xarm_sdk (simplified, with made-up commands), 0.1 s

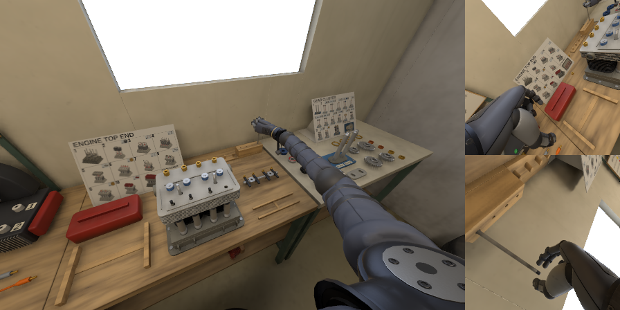R 812 -500 215, 90 -43 0, 43 90 0, 27, tips 15 25 124, 24 66 126, 6 69 125, -10 41 66, -22 39 59. L 470 371 351, -1 0 -100, -91 42 1, 43, tips 15 -7 125, 15 -87 126, 6 -43 74, -10 -40 66, -21 -39 60. Base. Head -23 39. Camera 129 -34 626, 72 -31 -63, -39 -92 0
right.set_servo_cartesian([811.9, -500.1, 214.7, -9.6, 89.9, -35.3])
right.set_gripper_position(239)
right.move_thumb(15.1, 25.1, 124.3)
right.move_index(24.4, 65.6, 125.6)
right.move_middle(6.2, 68.7, 125.4)
right.move_ring(-9.7, 40.6, 66.3)
right.move_little(-21.6, 39.5, 59.5)
left.set_servo_cartesian([469.9, 371.0, 350.7, 179.6, -0.2, -114.8])
left.set_gripper_position(378)
left.move_thumb(15.1, -7.3, 124.5)
left.move_index(15.2, -86.6, 125.7)
left.move_middle(6.0, -43.3, 74.3)
left.move_ring(-9.7, -40.2, 65.7)
left.move_little(-21.5, -38.7, 59.5)
base.move(0.0, 0.0, 0.0)
head.move(-23.1, 38.8)

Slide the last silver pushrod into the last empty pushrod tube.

right.set_servo_cartesian([811.9, -499.5, 214.8, -9.8, 89.9, -35.5])
right.set_gripper_position(332)
right.move_thumb(15.1, 20.8, 124.0)
right.move_index(23.4, 73.0, 125.7)
right.move_middle(6.2, 72.8, 125.2)
right.move_ring(-9.7, 40.6, 66.5)
right.move_little(-21.5, 39.5, 59.5)
left.set_servo_cartesian([469.9, 371.3, 350.6, 179.6, -0.2, -114.8])
left.set_gripper_position(376)
left.move_thumb(15.3, -7.1, 124.7)
left.move_index(15.2, -86.8, 125.7)
left.move_middle(6.0, -43.3, 73.6)
left.move_ring(-9.8, -39.5, 64.9)
left.move_little(-21.3, -38.6, 59.5)
head.move(-23.0, 38.9)
